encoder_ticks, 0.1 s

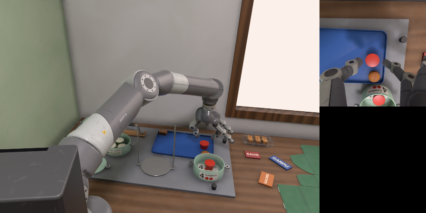R joints 26 71 -41 49 30 73 26, 683 -509 89, 20 -6 -98, -29 -96 0, 53, tips 0 -39 176, 30 125 157, 0 37 178, -30 125 157. Torso joints 736. Base. Camera -344 -183 777, 89 -9 -45, -9 -100 1
2343,2853,1585,2600,2384,2883,2341,53,0,-39,176,30,125,157,0,37,178,-30,125,157,736,0,0,2048

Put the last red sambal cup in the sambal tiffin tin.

2344,2860,1587,2598,2387,2877,2343,52,0,-39,176,30,125,157,0,37,178,-30,125,157,736,0,0,2048
